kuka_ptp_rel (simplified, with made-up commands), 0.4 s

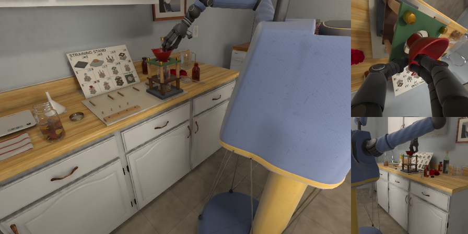R joints 140 63 -116 131 -53 11 79, 668 -205 1191, 45 45 -77, -7 88 47, 0, tips 0 -12 176, 15 9 178, -15 12 178. Torso joints 624. Base. Camera -36 776 1426, 48 -71 -52, -84 -54 -2

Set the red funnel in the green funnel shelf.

PTP_REL {A1 -0.87, A2 0.21, A3 -0.14, A4 0.44, A5 0.35, A6 -1.01, A7 -0.23}
